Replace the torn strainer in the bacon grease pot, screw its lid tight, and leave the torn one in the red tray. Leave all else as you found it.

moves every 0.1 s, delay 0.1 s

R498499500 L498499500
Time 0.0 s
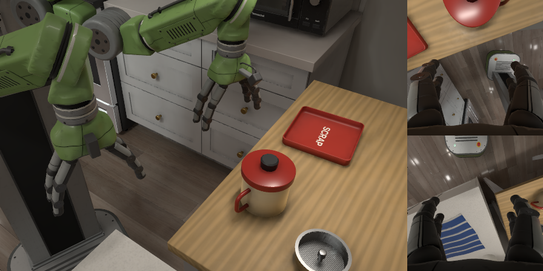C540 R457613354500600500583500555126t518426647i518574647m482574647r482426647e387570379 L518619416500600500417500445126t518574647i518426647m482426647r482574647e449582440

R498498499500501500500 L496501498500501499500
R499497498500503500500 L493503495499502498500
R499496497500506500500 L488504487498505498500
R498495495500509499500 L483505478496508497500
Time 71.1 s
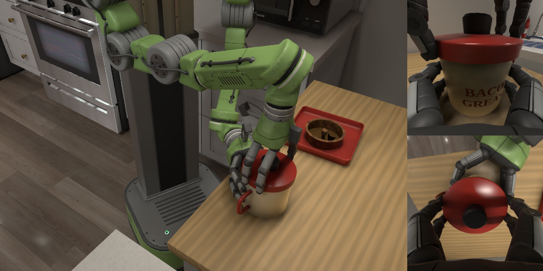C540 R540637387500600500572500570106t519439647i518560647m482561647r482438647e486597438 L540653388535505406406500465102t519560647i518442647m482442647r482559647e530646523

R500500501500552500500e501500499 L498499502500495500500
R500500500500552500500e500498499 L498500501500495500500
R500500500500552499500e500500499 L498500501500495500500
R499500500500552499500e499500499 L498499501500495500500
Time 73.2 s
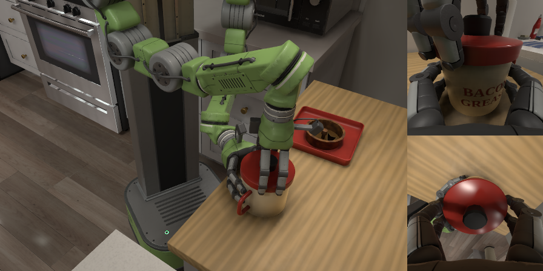C540 R540638387500600500492500400106t516439647i518560647m482562646r482438647e487601436 L539653389543505410410500457102t519560647i518442648m482442647r482559646e529646520

R500499501499507500500t500499500i500500501m500500501r500500501 L501500500500493500500t500499500i500500501m500500501r500500501
R500499501500506500500i500501500m500501500r500499500 L501500500500494500500t500501500i500499500m500499500r500501500
R499499501500504500500t500499500i500501500m500501500r500499500 Lt500501500i500499500m500499500r500501500
R499499501500502500500t500499500i500501500m500501500r500499500 L500499501500496500500t500501500i500499500m500499500r500501500
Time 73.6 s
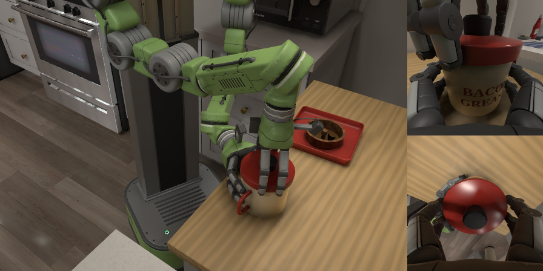C540 R540638387500600500491500400110t516436647i518562647m482564647r482435647e487601436 L539653389544505410410500456106t519562646i518440648m482439647r482562646e529646520

R499498501500500500500t500498500i500502500m500502500r500499500 L500499501500498500500t500502500i500498500m500498500r500501500
R499497501499498500500t501492500i500509500m500508500r500492500 L499499502t500509500i500490500m500491500r500508501
R499496501499497500500t502489499i500510500m500509500r500491500 L499498503t500511500i500488499m500488499r500511500
R499495501t502493500 L497498505r500509500
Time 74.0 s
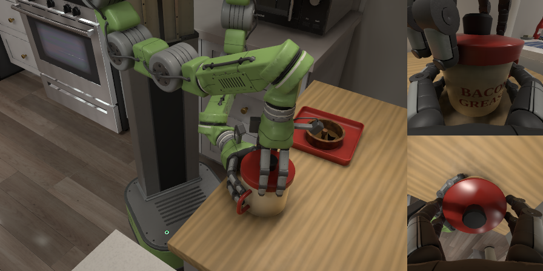C540 R540637387500600500492500400118t516432647i518566647m482567646r482432647e487601437 L539653389546505411411500454114t519566647i518436648m482436647r482565646e529646519

R499493501t501498500r500499500 L496499506
R499489501 L494499509m500499500
R499484501 L492499513
R499479501 L490498518
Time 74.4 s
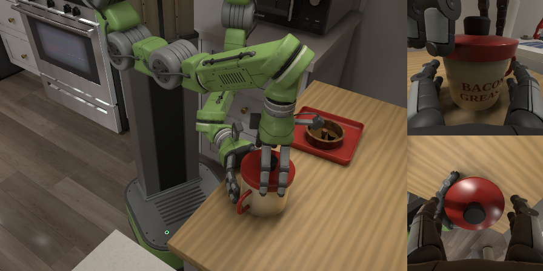C540 R540634387500600500494500400126t518426647i518574647m482574646r482426647e487599437 L538653391546505412412500453126t519575646i518426647m482426646r482574646e529646521

R499475501 L488498521
R495473500500498500500 L487497523
R491473499500496500500 L486496524
R484478497501492500500 L485492524
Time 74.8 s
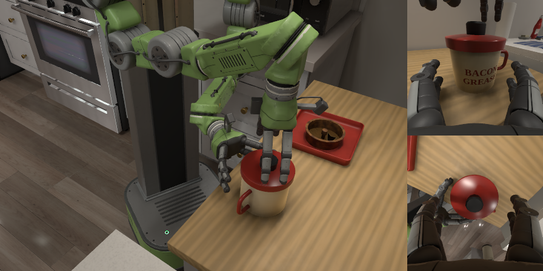C540 R539623387500600499496499400126t518426647i518573647m482574646r482426647e486587437 L532652401546505412411500453126t519575646i518426647m482426646r482574646e533645529

R478483496501487500500 L486488522
R475489495500485500500 L488486519
R475493495500484500500 L490485516
R478496496500484501500 L492485513
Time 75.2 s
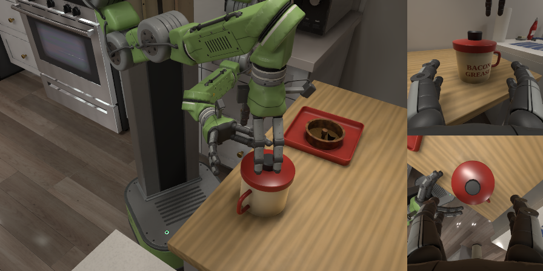C540 R531617385501600500512500401126t518426647i518573647m482574646r482426647e481582437 L527648410546505412411500454126t519575646i518426647m482426646r482574646e535644533

R483497497500485501500 L494487509
R488498498500488500500 L496490507
R492499499500492500500 L498493505
R496499500
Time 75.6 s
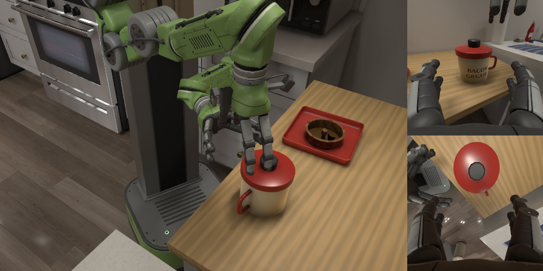C540 R524615384500600500534500406126t518426647i518573647m482574646r482426647e476580438 L525642414546505412411500453126t519575646i518426647m482426646r482574646e537644534

L499498501
hold
hold
hold
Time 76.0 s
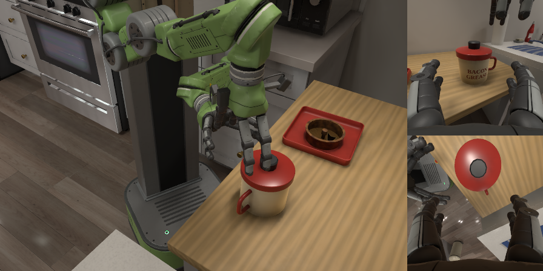C540 R523615383500600500536500407126t518426647i518573647m482574646r482426647e476580438 L525641414546505412412500453126t519575646i518426647m482426646r482574646e537643534

hold
hold
hold
hold
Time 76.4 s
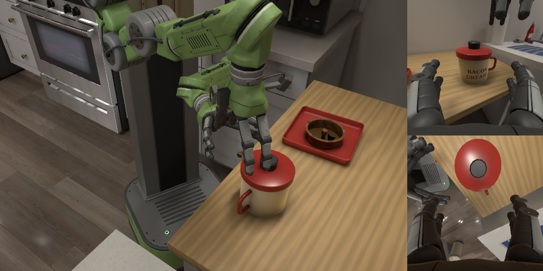C540 R523615384500600500536500407126t518426647i518573647m482574646r482426647e476580438 L525641414547505412412500453126t519575646i518426647m482426646r482574646e537643534

hold
hold
hold
hold
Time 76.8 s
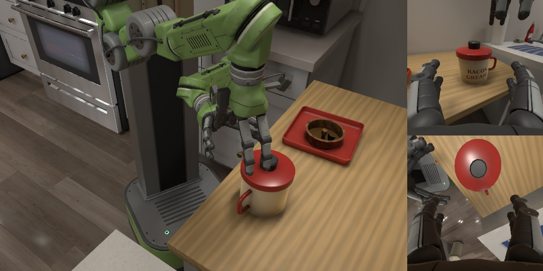C540 R523615384500600500536500407126t518426647i518573647m482574646r482426647e476580438 L525641414547505412412500453126t519575646i518426647m482426646r482574646e537643534

done
